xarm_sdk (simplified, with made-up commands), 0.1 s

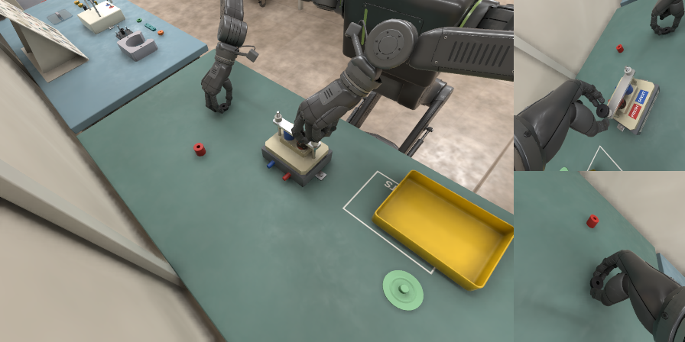R 472 -315 16, 0 0 -100, 100 -1 0, 22, tips 14 27 124, 23 63 125, 6 64 125, -11 43 56, -22 42 51. L 470 57 149, 1 0 -100, -83 56 -1, 34, tips 15 -22 124, 24 -71 125, 7 -71 125, -10 -40 66, -22 -39 59. Base. Camera 795 287 606, -31 -47 -83, -71 69 -13
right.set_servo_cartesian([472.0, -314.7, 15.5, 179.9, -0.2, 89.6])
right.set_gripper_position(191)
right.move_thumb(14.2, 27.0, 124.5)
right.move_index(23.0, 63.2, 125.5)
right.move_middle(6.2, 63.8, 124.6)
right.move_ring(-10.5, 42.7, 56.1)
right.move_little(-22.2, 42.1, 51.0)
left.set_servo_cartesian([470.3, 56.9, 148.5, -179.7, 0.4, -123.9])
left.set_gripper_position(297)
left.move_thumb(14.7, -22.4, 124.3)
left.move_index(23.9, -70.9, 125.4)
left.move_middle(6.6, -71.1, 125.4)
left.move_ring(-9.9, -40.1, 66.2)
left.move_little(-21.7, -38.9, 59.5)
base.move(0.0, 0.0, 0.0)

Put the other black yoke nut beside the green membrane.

right.set_servo_cartesian([472.0, -314.8, 15.1, 179.9, -0.2, 89.6])
right.set_gripper_position(58)
right.move_thumb(15.4, 50.1, 117.5)
right.move_index(21.9, 54.2, 122.9)
right.move_middle(6.0, 51.2, 119.2)
right.move_ring(-10.7, 43.0, 56.0)
right.move_little(-21.7, 41.7, 51.0)
left.set_servo_cartesian([470.3, 57.0, 148.2, -179.8, 0.1, -123.6])
left.set_gripper_position(242)
left.move_thumb(14.7, -27.4, 124.3)
left.move_index(23.9, -65.9, 125.4)
left.move_middle(6.6, -66.1, 125.5)
left.move_ring(-10.0, -40.4, 65.6)
left.move_little(-21.5, -38.9, 59.5)
base.move(-0.1, 0.0, 0.0)
